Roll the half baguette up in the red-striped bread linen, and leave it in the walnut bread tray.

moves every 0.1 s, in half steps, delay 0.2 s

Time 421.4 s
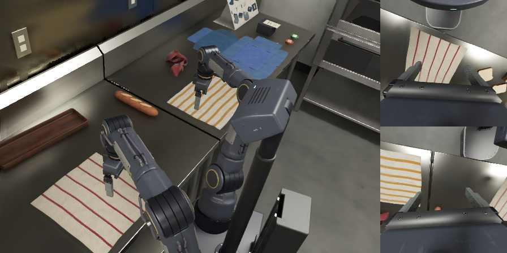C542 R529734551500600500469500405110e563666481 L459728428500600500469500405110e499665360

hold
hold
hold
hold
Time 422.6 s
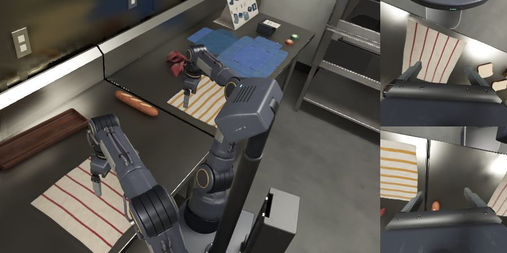C542 R518736555499600501467500406089e555668486 L454728428500600500469500405110e493665360

R418534557503510508500
R416534558503508508500
R416532558505508506500
R419532559505510506500
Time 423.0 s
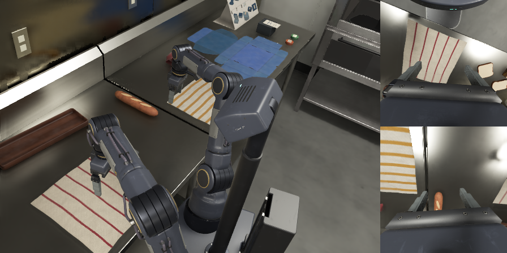C542 R500744567494600502460500408081e544674500 L454728428500600500469500405110e493665360

R415534560506510508500
R416534558504508509500
R416534558503508508500
R422536556505510506500
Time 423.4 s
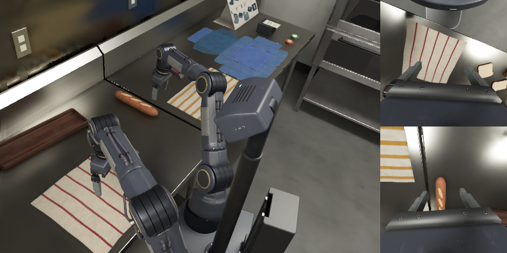C542 R482752580490599505454500411081e532685512 L454728428500600500469500405110e493665360

R425542554505508506500
R437546545504506505500
R448548537502506503500
R464538525502504503500
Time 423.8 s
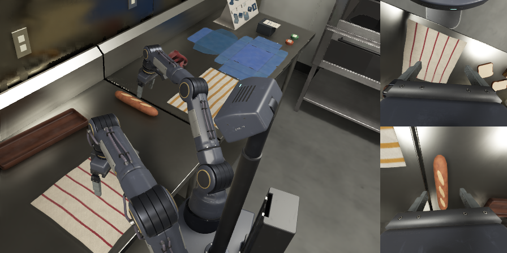C542 R466761592487599508449500414081e518701522 L454728428500600500469500405110e494665360

R479524516
R492510506
hold
hold
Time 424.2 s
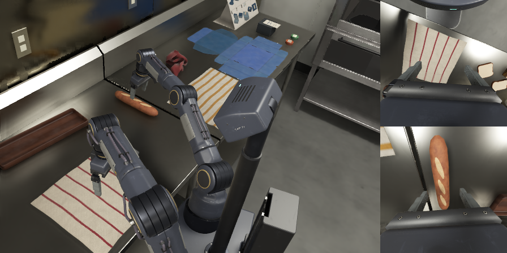C542 R460767596486599509447500415081e512712525 L454728428500600500469500405110e494665360

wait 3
R502494496
R504494495
hold
hold
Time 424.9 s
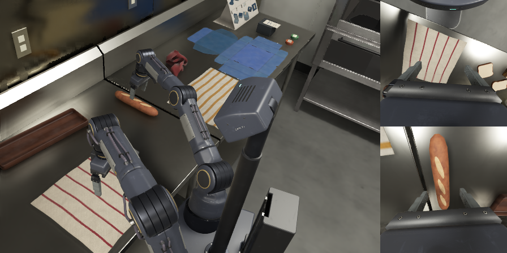C542 R460767596485599509448500415081e512711525 L454728428500600500469500405110e494665360

hold
R500508500
R497520502
R496536505500502500500
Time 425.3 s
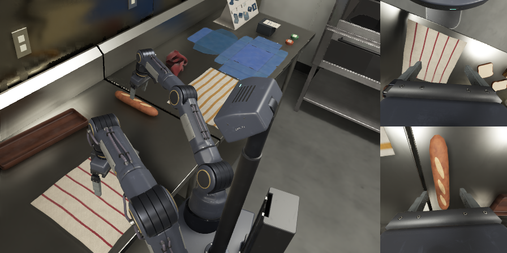C542 R460767596485599509448500415081e512711525 L454728428500600500469500405110e494665360

R494548509
R494554509
R495552506501500502497
R495546504501500502497
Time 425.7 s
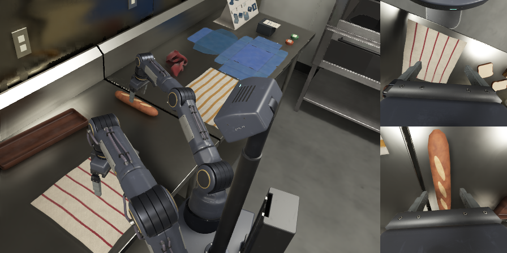C542 R459776598486599509447500415081e510718527 L454728428500600500469500405110e494665360

R496536501
R497524500
R499516498500500500497
hold
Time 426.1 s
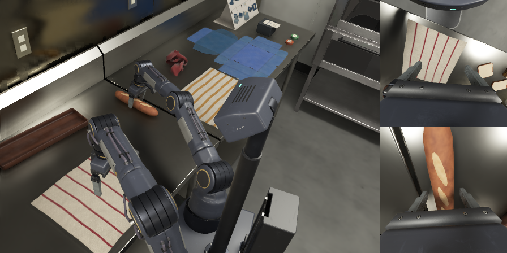C542 R458786599485598509447500415078e509722528 L454728428500600500469500405110e494665360

R500500497500500500497
hold
R502498496502500499497
hold
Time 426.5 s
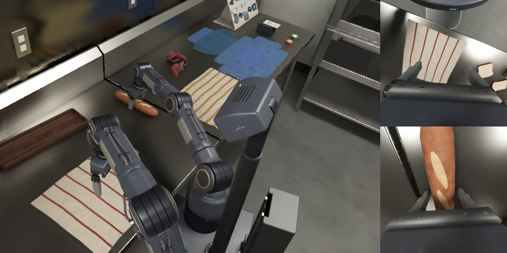C542 R457787599485598509447500415072e509723529 L454728428500600500469500405110e494665360

R502496499500500500497
hold
R502498496500500500497
hold
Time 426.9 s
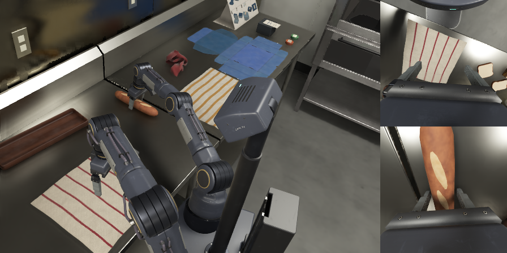C542 R458787600486599509447500415066e509723529 L454728428500600500469500405110e494665360

R502496496501500502497
hold
R502498499500500500497
hold
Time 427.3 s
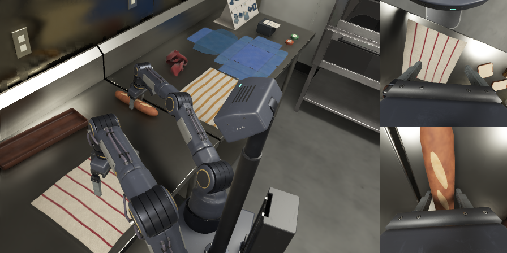C542 R458787599485598509447500415060e510722528 L454728428500600500469500405110e494665360

R500498497500500500497
hold
R502498496500500500497
R502498496500500500497
R502498496500500500497
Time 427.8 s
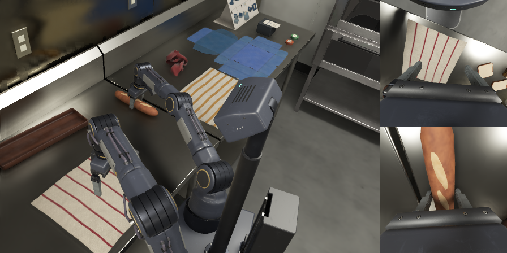C542 R458787599485598509447500415057e509723529 L454728428500600500469500405110e494665360

R502498496500500500497
R502498496500500500497
R502492496500500500497 L498500497500502500460
R501480494500500500497 L493504498500506500460
R499462488501500502497 L484508499500514500460
R498448481500498500497 L474512502500522500500
R496442468500494500497 L467516503500528500500
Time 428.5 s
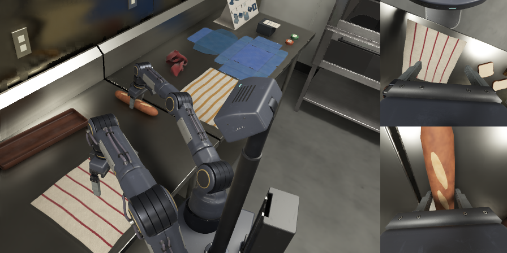C542 R457785599485599509447500415057e510720528 L453729428500600500466500406110e493665361

R489456448500486500497 L464520502500530500460
R483470425500478500497 L464520502501532502460
R480484404500472500497 L462518503501532502460
R479494396500468500497 L462518503500532500472
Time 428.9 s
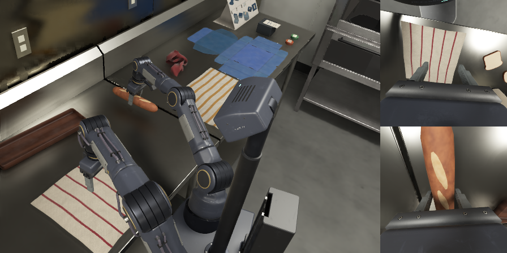C542 R456776591485598508453500412057e512706523 L445732429500600499447500415061e488667364

R478496391500466500497 L462520503500532500500
R478498391500468500497 L462520503500530500500
R478496391500468500497 L462518503501530502500
R476496393500466500497 L462518503501532502500
